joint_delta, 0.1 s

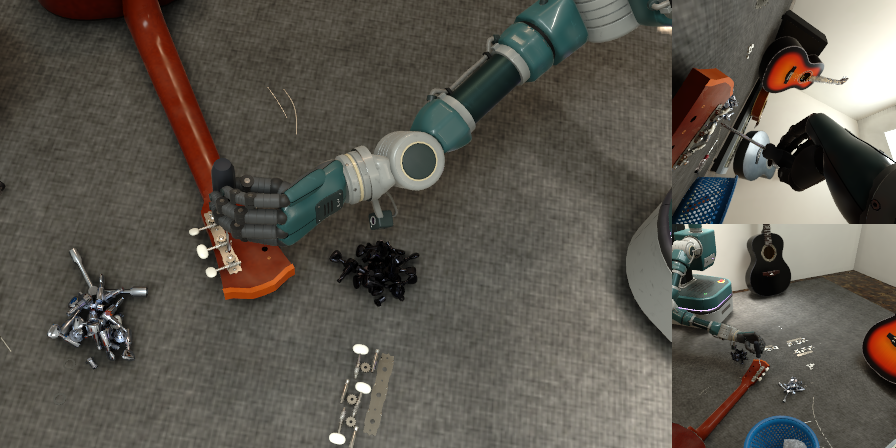R joints 1 50 -16 84 107 25 -132, 592 -493 164, 62 -77 -14, 78 60 16, 19, tips 4 28 123, 21 61 125, 4 63 126, -13 63 124, -27 63 109. Torso joints 9. Camera 823 -87 1004, -34 -33 -88, -80 60 8

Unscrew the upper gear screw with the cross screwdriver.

R541466478517689600285485t505522494i499489496m500492497r501495499l500500500
